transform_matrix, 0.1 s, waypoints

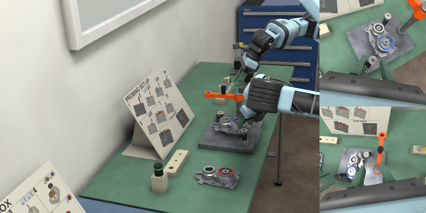R 559 -196 214, 48 16 -86, 32 -95 0, 42. L 485 11 119, 44 -35 -83, -62 -78 0, 42. Base. Camera 181 1522 902, 37 -83 -41, -93 -37 -8
right matrix: 0.816 0.324 0.478 0.559 0.281 -0.946 0.161 -0.196 0.505 0.003 -0.863 0.214; gripper: 0.042
left matrix: 0.647 -0.625 0.437 0.485 -0.517 -0.781 -0.350 0.011 0.560 0.000 -0.828 0.119; gripper: 0.042
base: 0.000 0.000 0.000

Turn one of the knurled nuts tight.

right matrix: 0.846 0.405 0.347 0.563 0.373 -0.914 0.158 -0.162 0.381 -0.004 -0.924 0.197
left matrix: 0.744 -0.554 0.373 0.488 -0.496 -0.832 -0.247 0.010 0.448 -0.001 -0.894 0.121
base: 0.001 0.000 0.000
